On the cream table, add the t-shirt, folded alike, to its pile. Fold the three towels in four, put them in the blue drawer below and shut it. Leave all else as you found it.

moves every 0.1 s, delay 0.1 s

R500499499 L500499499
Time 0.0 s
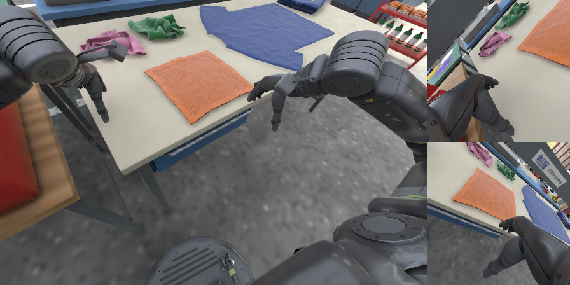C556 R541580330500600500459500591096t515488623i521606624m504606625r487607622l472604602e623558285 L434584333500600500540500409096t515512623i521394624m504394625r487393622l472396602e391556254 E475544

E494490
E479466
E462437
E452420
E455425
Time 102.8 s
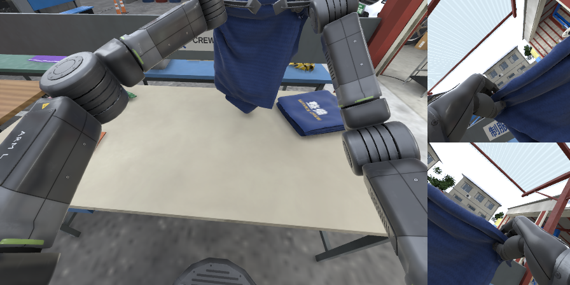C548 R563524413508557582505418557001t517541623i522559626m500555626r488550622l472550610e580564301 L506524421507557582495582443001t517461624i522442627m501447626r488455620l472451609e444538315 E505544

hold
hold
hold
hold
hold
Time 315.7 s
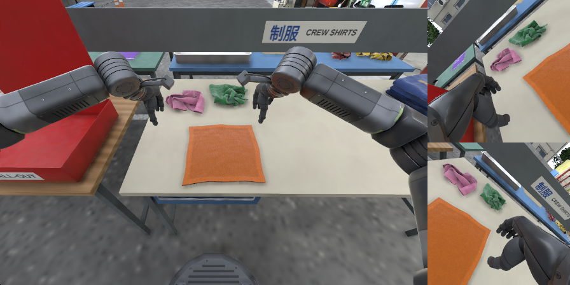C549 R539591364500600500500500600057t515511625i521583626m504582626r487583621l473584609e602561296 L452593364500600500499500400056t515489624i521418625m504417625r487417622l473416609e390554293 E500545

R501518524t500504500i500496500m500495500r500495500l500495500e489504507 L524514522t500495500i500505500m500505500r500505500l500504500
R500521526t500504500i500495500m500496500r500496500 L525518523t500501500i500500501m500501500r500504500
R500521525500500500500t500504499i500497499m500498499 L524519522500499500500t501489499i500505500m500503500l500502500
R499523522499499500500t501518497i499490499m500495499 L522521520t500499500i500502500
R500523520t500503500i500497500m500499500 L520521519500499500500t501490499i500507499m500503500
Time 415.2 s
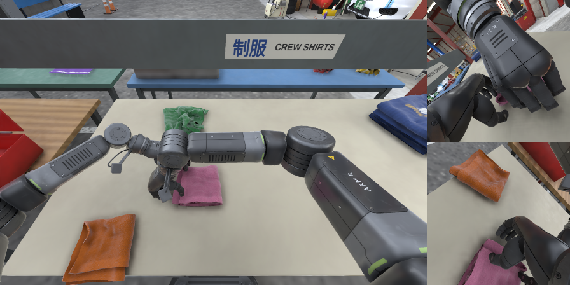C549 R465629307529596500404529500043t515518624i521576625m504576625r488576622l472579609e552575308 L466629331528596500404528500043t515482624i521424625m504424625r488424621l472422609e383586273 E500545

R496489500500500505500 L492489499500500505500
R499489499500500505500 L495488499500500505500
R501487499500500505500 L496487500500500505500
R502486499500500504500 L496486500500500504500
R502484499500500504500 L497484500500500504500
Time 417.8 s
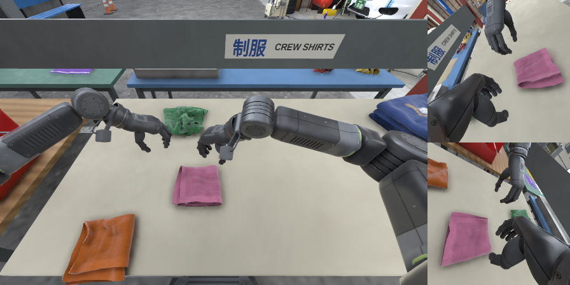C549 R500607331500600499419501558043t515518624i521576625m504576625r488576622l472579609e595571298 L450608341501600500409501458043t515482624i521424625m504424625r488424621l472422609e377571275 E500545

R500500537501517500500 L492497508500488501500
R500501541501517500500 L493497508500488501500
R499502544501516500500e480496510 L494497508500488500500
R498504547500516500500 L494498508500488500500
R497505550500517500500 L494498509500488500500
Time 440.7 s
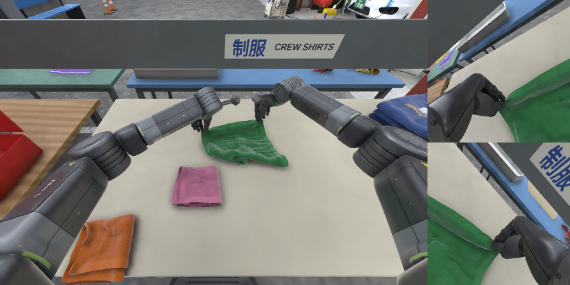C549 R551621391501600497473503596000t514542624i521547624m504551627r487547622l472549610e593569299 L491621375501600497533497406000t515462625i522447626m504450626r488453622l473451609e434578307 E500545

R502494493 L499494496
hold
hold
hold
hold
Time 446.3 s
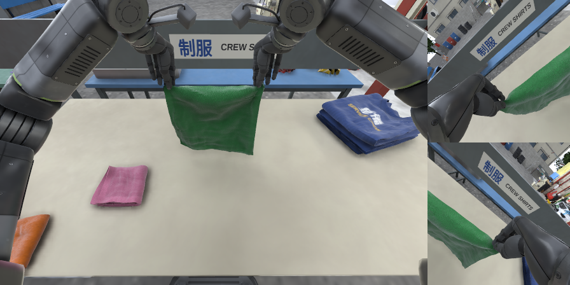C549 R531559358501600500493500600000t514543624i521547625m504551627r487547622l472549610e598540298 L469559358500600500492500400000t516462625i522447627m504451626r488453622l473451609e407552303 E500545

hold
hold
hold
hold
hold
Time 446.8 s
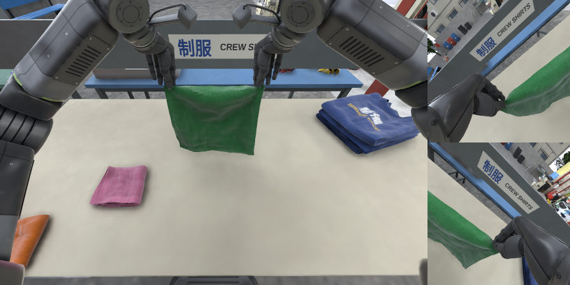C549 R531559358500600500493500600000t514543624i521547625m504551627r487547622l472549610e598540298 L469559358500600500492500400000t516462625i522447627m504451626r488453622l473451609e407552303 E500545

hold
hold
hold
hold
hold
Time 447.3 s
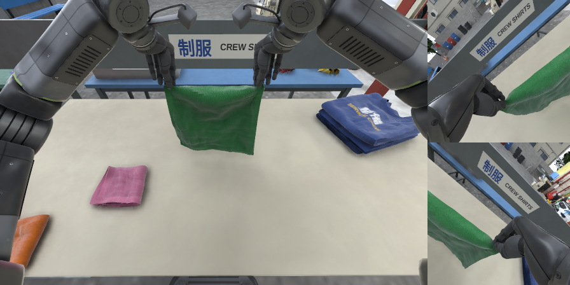C549 R531559358500600500493500600000t514543624i521547625m504551627r487547622l472549610e598540298 L469559358500600500492500400000t516462625i522447627m504451626r488453622l473451609e406552303 E500545

hold
hold
hold
hold
hold
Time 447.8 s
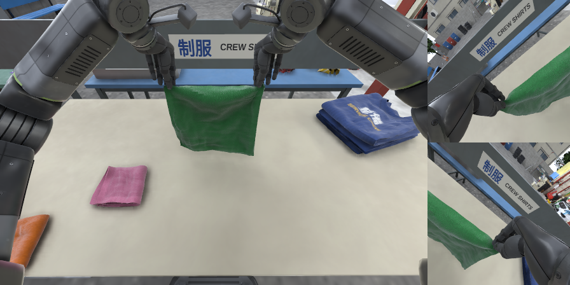C549 R531559358500600500493500600000t514543624i521547625m504551627r487547622l472549610e598540298 L469559358500600500492500400000t516462625i522447627m504451626r488453622l473451609e406552303 E500545

R500500504 L500500503
R500501509501500500500 L500501509501500500500
R500503515502500500500 L500503516
R500503520502500500500 L500503520502500500500
R500503523502500500500 L500504522502500500500
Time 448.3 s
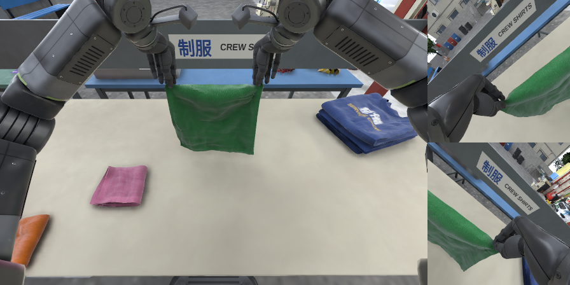C549 R531560363500600501493499600000t514543624i521547625m504551627r487547622l472549610e596541299 L469560363500600501492501400000t516462625i522447627m504451626r488453622l473451609e408552304 E500545

R500504522502500500500 L499503523503500500500
R500504521503500500500 L499503522
R501503522 L500503522503500500500
R500503522502501501500 L500504522
R500503521503500500500 L500504522502500500500
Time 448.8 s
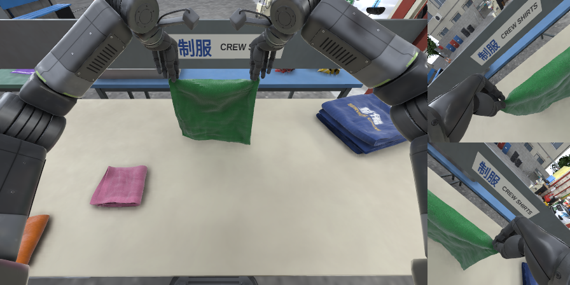C549 R532563375500600504493496600000t514543624i521547625m504551627r487547622l472549610e591543302 L469563375500600505492505400000t516462625i522447627m504451626r488453622l473451609e412553306 E500545

R500503517 L500503517502500500500
R500501512502500500500 L500501511
R500500506 L499500505
L500499501501499499500
L500498499
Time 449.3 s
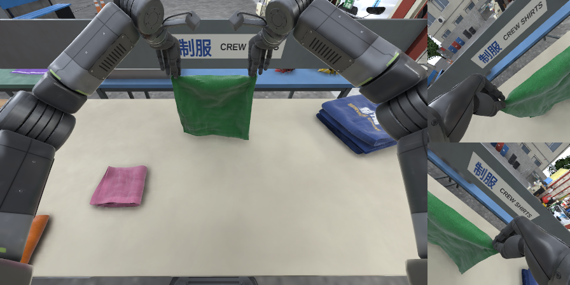C549 R532564382500600507493493600000t514543624i521547625m504551627r487547622l472549610e588543303 L469564382500600506492506401000t516462625i522447627m504451626r488453622l473451609e415553307 E500545

L500498499501500500500
hold
hold
hold
hold
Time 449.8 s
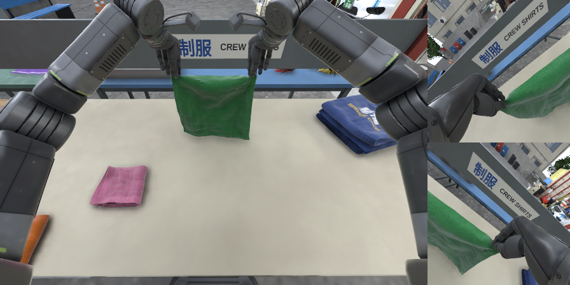C549 R532564382500600507493493600000t514543624i521547625m504551627r487547622l472549610e588543303 L469564383500600507493507401000t516462625i522447627m504451626r488453622l473451609e415553307 E500545

hold
hold
hold
R500501494 L500502494
R500504489e508500496 L500505489
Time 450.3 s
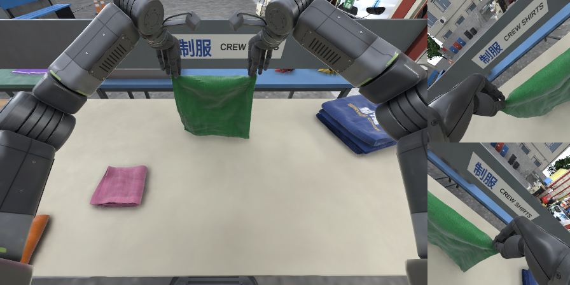C549 R532564382500600507493493600000t514543624i521547625m504551627r487547622l472549610e589544303 L469564382501600507493507401000t516462625i522447627m504451626r488453622l473451609e414554306 E500545

R500508483 L500508483
R500509479 L499509479
R500512477 L499511477e487508494
R500512477 L500512477e486507493
R500512477 L500512476
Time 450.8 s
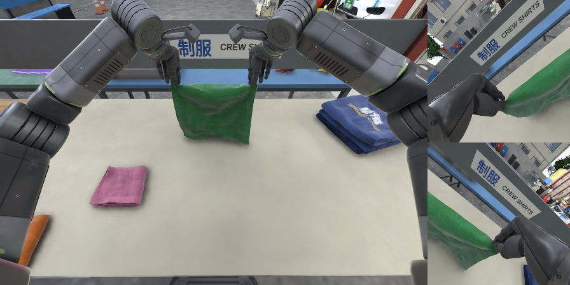C549 R532569373500600508493492599000t514543624i521547625m504551627r487547622l472549610e596546300 L469569373501600508493508401000t516462625i522447627m504451626r488453622l473451609e408558304 E500545

R500512476 L500513476499500500500
R500512477 L500512477
R500512477 L500512477
R500512477 L500512478
R500512477 L500512478
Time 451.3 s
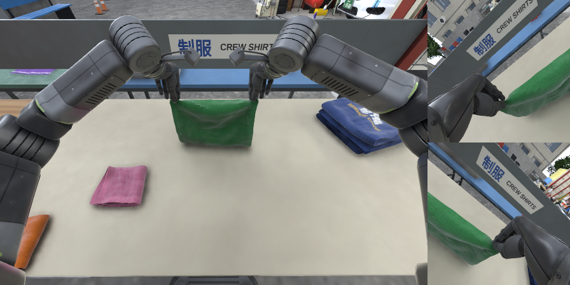C549 R531576362500600508493492599000t514543624i521547625m504551627r487547622l472549610e602550296 L469576362501600507493507401000t516462625i522447627m504451626r488453622l473451609e402563300 E500545

R500512477499500500500 L500512478
R500512478 L500513477
R500512479499500500500 L500513478499500500500
R500514478e508503494 L500513478498500500500
R500514479498500500500 L500513479
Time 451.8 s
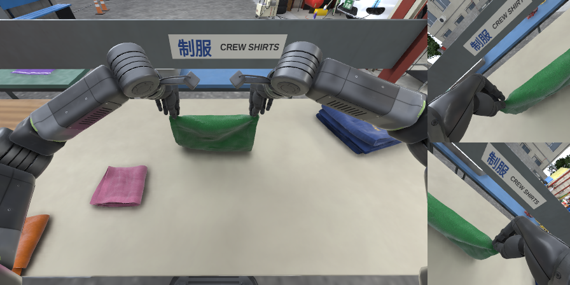C549 R531584350500600507494493600000t514543624i521547625m504551627r487547622l472549610e606553293 L469584351501600507493507400000t516462625i522447627m504451626r488453622l473451609e398568297 E500545

R500513479497500500500 L500514479498500500500
R500514479497500500500 L500515479497500500500
R500515479497500499500 L500515479497501500500
R500515479497500499500 L500515479497501501500
R500515480497500500500 L500515480497500501500
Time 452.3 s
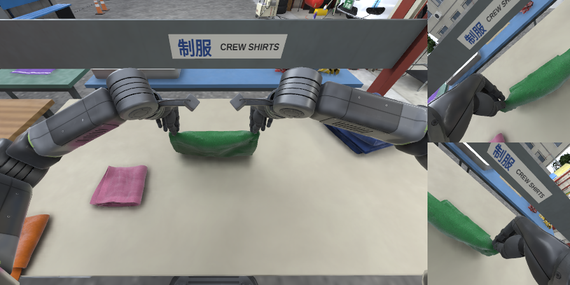C549 R531591340500600502494498600000t514543624i521547625m504551627r487547622l472549610e608556291 L469592340501600503492503400000t516462625i522447627m504451626r488453622l473451609e395572293 E500545

R500516481497500500500 L500515481496500500500e496504495
R500517481496500500500 L500516481496500500500
R500516481496500499500 L500516481496500500500
R500516482496500499500 L500516482496500500500
R500513486497500500500 L500514486497500500500
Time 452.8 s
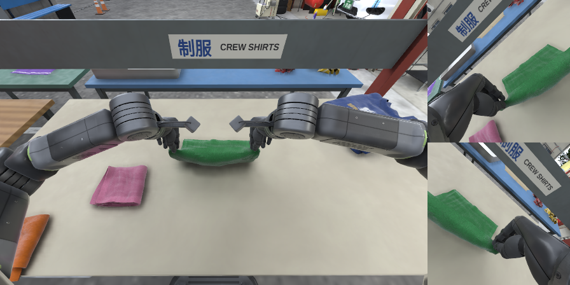C549 R531599331500600497494503600000t514543624i521547625m504551627r487547622l472549610e610560290 L469599331500600497493497400000t516462625i522447627m504451626r488453622l473451609e393575291 E500545

R500510489497500500500 L500510490497500501500
R500505494 L500504494
L500501497
hold
hold
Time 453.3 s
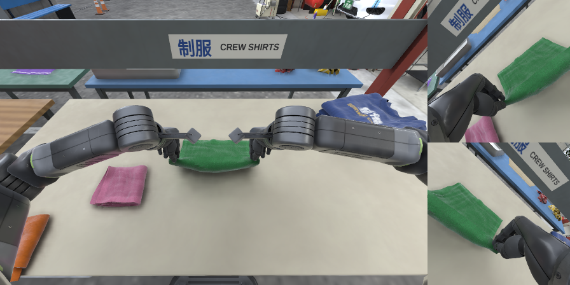C549 R531604326501600493494507600000t514543624i521547625m504551627r487547622l472549610e610562289 L469604327499600493493493401000t516462625i522447627m504451626r488453622l473451609e393577290 E500545

hold
R501499492499500500500 L501499492499500500500
R503499485497500500500 L502499485497500500500
R504500479494500499500 L504500479494500500500
R504501477492500499500e504496497 L504501477492500500500e502494504
R503502480492500499500 L504502481492500501500e500490505
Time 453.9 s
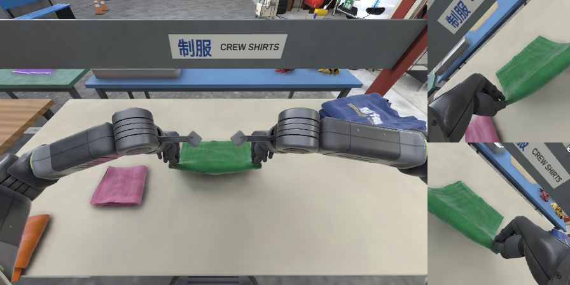C549 R532605320501599487494513599000t514543624i521547625m504551627r487547622l472549610e611561288 L470605320499599487493487401000t516462625i522447626m504451626r488453622l473451609e394577291 E500545

R502502487492500500500 L502502487492500501500e501491504
R501504495494500500500 L502504494493500500500e501497502
R501506501496500500500 L501506501495500500500
R500509508 L500509509
R500511515 L500511515
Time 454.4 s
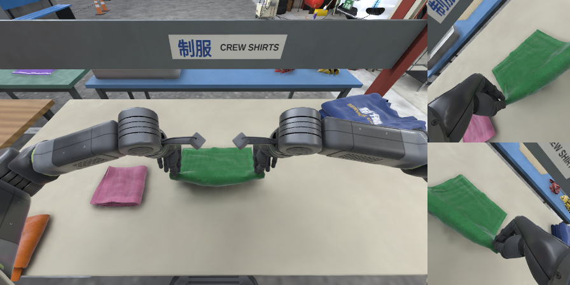C549 R533607316501597477494523597000t514543623i521547625m504551627r487547622l472549610e612562287 L471607316499597476493476403000t516462625i522447626m504451626r488453622l473451609e394575292 E500545

R500511519 L499511518
R500510520500500500500 L500510519
R500508519 L500508519
R500507518 L500507518
R500505517 L499505518
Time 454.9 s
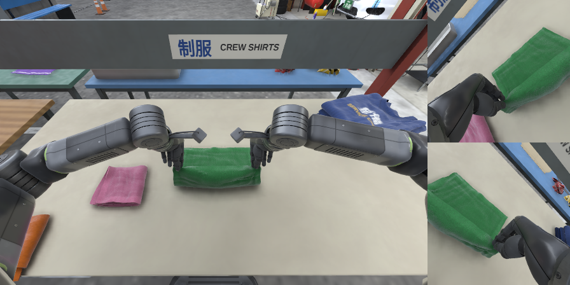C549 R533613325501597476494524597000t514543623i521547625m504551627r487547622l472549610e610564288 L471613325498597475493475403000t516462625i522447626m504451626r488453622l473451609e396577292 E500545

R500505518 L500505518
R500505519 L500505518
R500505518 L500505518
R500505518 L499506518
R500506517500500500500 L500506517
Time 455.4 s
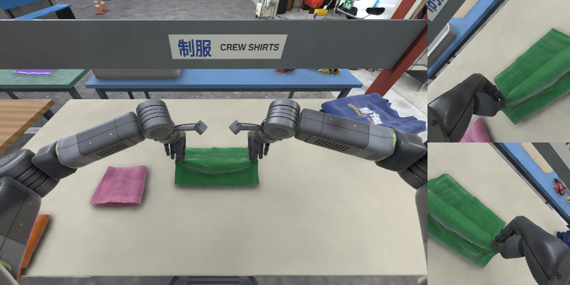C549 R533616336501597476494524597000t514543623i521547625m504551627r487547622l472549610e606566291 L471616336498597475493475403000t516462625i522447626m504451626r488453622l473451609e398578294 E500545

R500507517e493500506 L500507517500500500500
R499508517499500500500 L500507517499500500500
R500508517 L500508517
R500508517499500500500 L500508516499500500500
R500509516 L500509516
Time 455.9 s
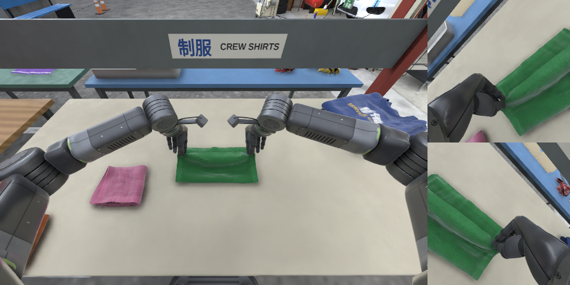C549 R534620345502597474494526596000t514543623i521547625m504551627r487547622l472549610e603567294 L471620345498597474493474404000t516462625i522447626m504451626r488453622l473451609e402579296 E500545

R500509515499500500500 L499509516499500500500
R500508512 L499508513
R500505509 L500506509
R500502504
L500500500500500500500
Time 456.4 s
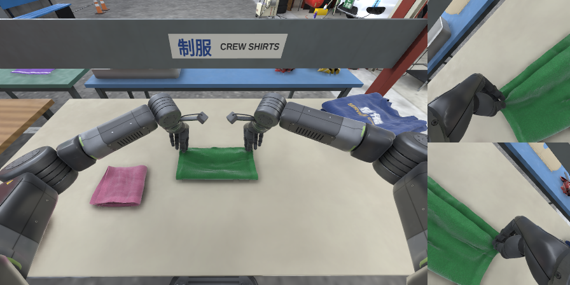C549 R534625352502596472494528596000t514543623i521547625m504551627r487547622l472549610e600569295 L471625352498596473493473404000t516462625i522447626m504451626r488453622l473451609e405580297 E500545

hold
hold
R500499500
hold
hold
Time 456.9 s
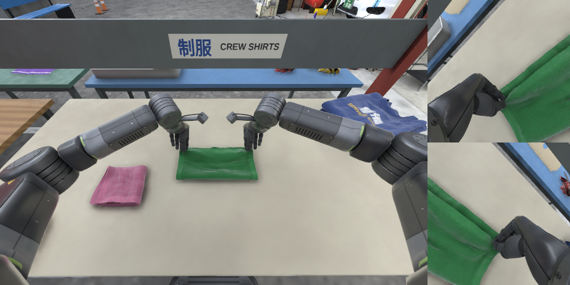C549 R534625352502596473494527596000t514543623i521547625m504551627r487547622l472549610e599569295 L471625352498596473493473404000t516462625i522447626m504451626r488453622l473451609e405580297 E500545

hold
R500499501499500499500 L500499501499500500500
R500501503497500499500 L501501504497500500500
R501504507495500500500 L501504507495500500500
R501507508494500500500 L501507509494500501500
R501509508494500500500i497476486 L500509509494500501500
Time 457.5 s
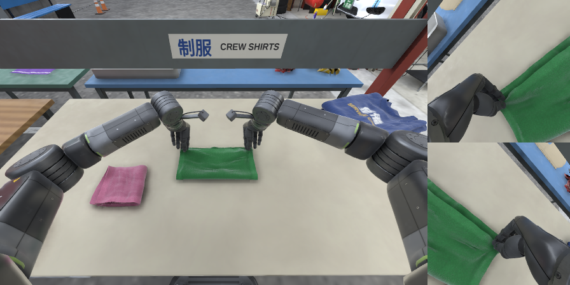C549 R534627355502594467494533594000t514543623i521547625m504551627r487547622l472549610e596569297 L471627355498594467493466406000t516462625i522447626m504451626r488453622l473451609e409580299 E500545

R500510507494500499500 L501510507494500500500
R500510505495500499500 L500510505495500500500
R500508503497500500500 L500508503
R500504501499500500500 L499504501499500500500
R500501500
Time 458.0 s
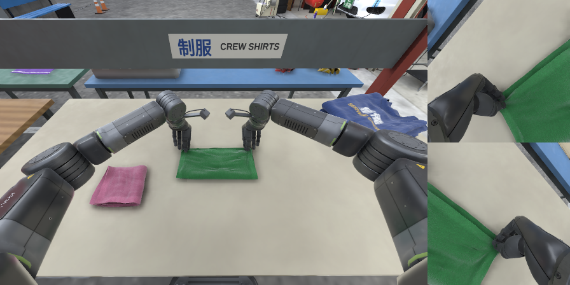C549 R534631357503591460494541591000t514543623i521547625m504551627r487547622l472549610e592571299 L471632357497592460493460409000t516462625i522447626m504451626r488453622l473451609e413581300 E500545

hold
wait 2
Rt507536478i497480489m501486492r500502500l500502500 Lt505457476i497526487m501511493r500498500l499498500
R500499500501500500500t504516491i499497497m500500496r499512501l498511501 L500499500501500500500t502479490i499509496m500497498r499488501l497490501
R500498500502500500500t501488500i500517501m500517500r500521500l499523501 L500499500502500500500t499506498i499488499m500482499r499479501l498479501
R500498500503500500500t500476502i500522501m499519499r499522500l500523500 L500499500503500500500t499518500i499482500m500478500r499477500l501478500
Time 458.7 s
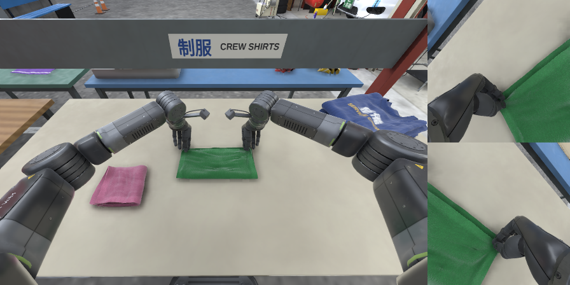C549 R534631357503592461494539592000t515544622i521552625m504557626r487558622l471559611e592571299 L472632358497592461493461408002t516461624i522444627m504445625r487442622l470442610e413581300 E500545

R500498501504500500500t500472502i500521500m500519498r501514499l502515499 L500498501504500500500t499522500i499479499m500480499r501485499l501486499
R500499502504500500500t500483501i500514499m500510498r501507499l502507498 L500498502504500500500t499516501i500487499m500490500r501492499l501492499
R500499502503500501500t500495500i499505500m500503500 L500499502503500500500t500505500i500496499m500497500l501496499
R500499502503500501500t500501500 L500499502503500500500t500499500i500501500m500501500r500499500
R500498503503500500500 L500499503503500500500m500501500
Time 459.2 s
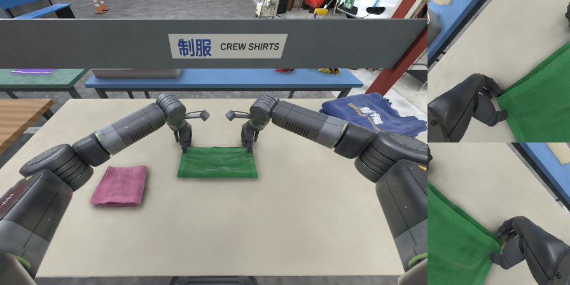C549 R534631359502594466494534594040t515519624i521574625m504574625r488573621l473575609e593571299 L472631359497594466493466406040t515481624i521426625m504426625r487427621l472425609e412581300 E500545

R500498503503500500500i500499500m500499500 L499498503503500499500
R499498504503500500500e500497500 L499499504503500499500
R500498504504500500500 L499498504504500500500
R500498504 L500499504503500500500
R500499502502500500500 L500499502502500500500
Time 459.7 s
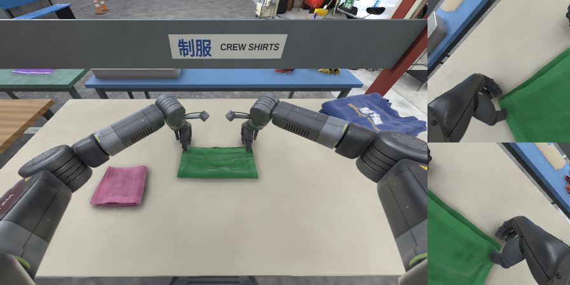C549 R534631362502596472494528596037t515521624i521573626m504573625r488573621l473576609e594571299 L471632362498596472493472404037t515479624i521427626m504427625r487427621l473425609e411582299 E500545

hold
hold
R500499499
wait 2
R500498502501500500500 L500498502502500500500
R500497505503500501500 L500497505503500500500
R500495507505500501500 L500495507505500499500
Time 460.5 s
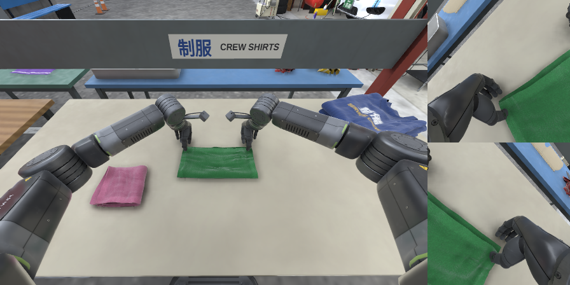C549 R534631362502596473494527596037t515521624i521573626m504573625r488573621l473576609e593571299 L472631363498596473493473404037t515479624i521427626m504427625r487427621l473425609e411582299 E500545

R500493507506500500500 L500492507506500499500
R500489504507500500500 L500489505506500500500
R500485502506500500500 L500486502506500500500
R500481501506500501500 L500482500506500499500
R500478500506500501500 L500478500506500499500
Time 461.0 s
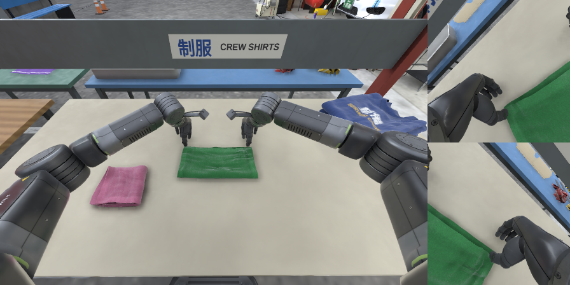C549 R534627366501599483494517598037t515521624i521573626m504573625r488573621l473576609e596570298 L472627366499599484493484402037t515479624i521427626m504427625r487427621l473425609e409581299 E500545

R500480499505500500500 L499479500504500500500
R500484499503500500500 L500483499503500500500
R499490499 L500491499
hold
hold
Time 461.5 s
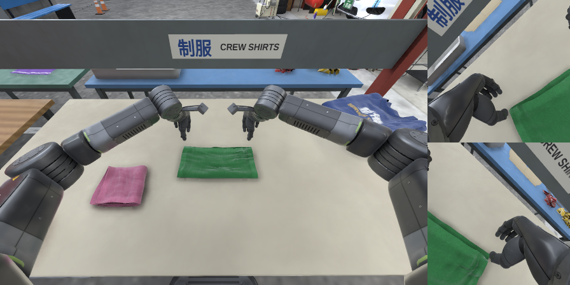C549 R534619367501599490493510599037t515521624i521573626m504573625r488573621l473576609e598568297 L472619367500599490493490401037t515479624i521427626m504427625r487427621l473425609e408579299 E500545

hold
R502497495501497500500t500497500i500503500m500503500r500503500l499503500 L500497498501504500500t500503500i500497500m500497500r500497500l500497500
R503495491502492500500 L501495497502508500500
R505493487502487501500e517495490 L502493496502513499500
R505492483502484501500e520494487 L503492495502516499500
